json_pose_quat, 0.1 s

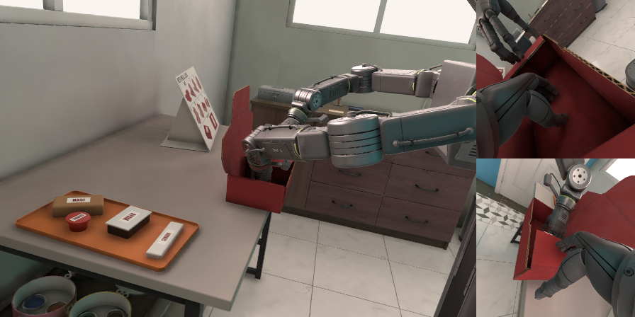R 514 -90 898, 4 5 -100, 48 87 6, 81, tips 13 -10 103, 19 90 104, 4 88 105, -10 90 102, -23 87 86. L 543 41 815, 1 0 -100, 2 100 0, 37, tips 13 -17 104, 18 -68 105, 3 -65 105, -10 -68 102, -23 -69 92. Base. Camera 407 1018 1261, 21 -92 -34, -96 -26 12
{"right": {"position": [0.514, -0.090, 0.898], "rotation": [0.011, 0.249, 0.968, 0.029], "gripper": 0.081, "thumb": [0.013, -0.010, 0.103], "index": [0.019, 0.090, 0.104], "middle": [0.004, 0.088, 0.105], "ring": [-0.010, 0.090, 0.102], "little": [-0.023, 0.087, 0.086]}, "left": {"position": [0.543, 0.041, 0.815], "rotation": [0.004, 0.008, 1.000, -0.001], "gripper": 0.037, "thumb": [0.013, -0.017, 0.104], "index": [0.018, -0.068, 0.105], "middle": [0.003, -0.065, 0.105], "ring": [-0.010, -0.068, 0.102], "little": [-0.023, -0.069, 0.092]}, "base": [0.000, 0.000, 0.000]}

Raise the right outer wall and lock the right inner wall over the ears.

{"right": {"position": [0.527, -0.090, 0.878], "rotation": [0.002, 0.163, 0.987, 0.009], "gripper": 0.080, "index": [0.019, 0.091, 0.104], "middle": [0.004, 0.089, 0.105], "little": [-0.023, 0.088, 0.085]}, "left": {"position": [0.541, 0.043, 0.800], "rotation": [0.002, 0.009, 1.000, 0.000], "gripper": 0.050, "thumb": [0.013, -0.009, 0.105], "index": [0.019, -0.075, 0.106], "middle": [0.004, -0.068, 0.106], "ring": [-0.010, -0.067, 0.102], "little": [-0.023, -0.070, 0.092]}}
